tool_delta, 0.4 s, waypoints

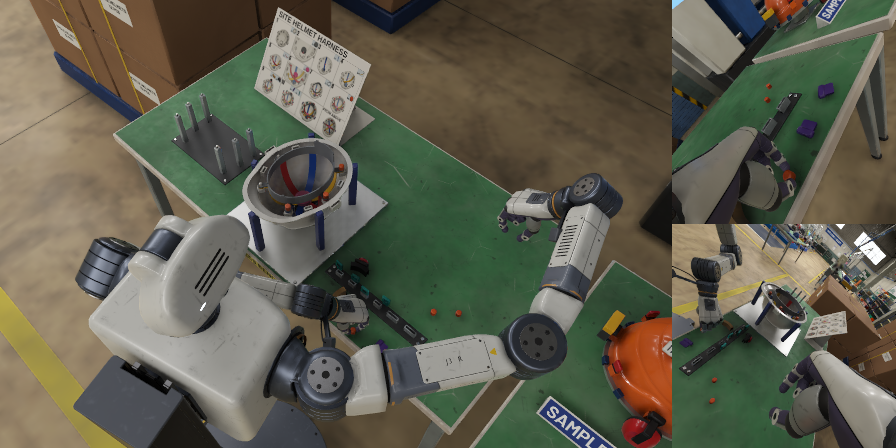R 389 1019 673, 0 100 0, -79 0 62, 11, tips 15 28 125, 16 65 125, 6 44 74, -10 41 66, -22 39 59. L 42 1336 581, 1 100 0, -96 1 -29, 2, tips 15 -35 124, 16 -60 125, 6 -44 67, -9 -40 59, -21 -40 54. Base. Camera 2113, 0 83 56, 100 0 0

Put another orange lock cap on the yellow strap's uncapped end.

R500500500500500500501t500500500i500501500m500500500r500500500l500500500 L499500490500500498498t501488496i501512496m500500497r499499497l500499498 B500500500
